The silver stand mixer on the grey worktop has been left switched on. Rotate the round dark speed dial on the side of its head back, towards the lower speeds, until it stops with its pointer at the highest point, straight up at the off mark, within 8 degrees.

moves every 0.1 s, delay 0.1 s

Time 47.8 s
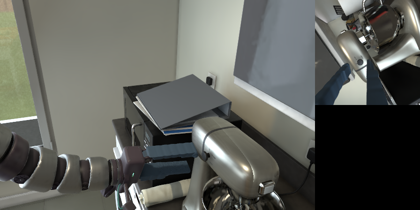C526 R520612392592521532471593523060e414555342

R470500492496500512500
R479500495497500509500
R487499496498500505500
hold
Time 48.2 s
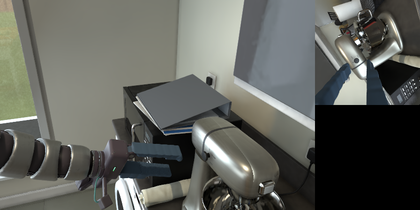C526 R511613390589534531460590518060e411548333

R498498499500500501500
hold
hold
hold
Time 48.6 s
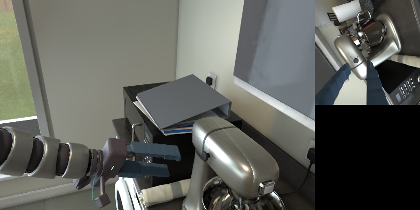C526 R511613390589534531459589518060e411547333

hold
hold
hold
hold
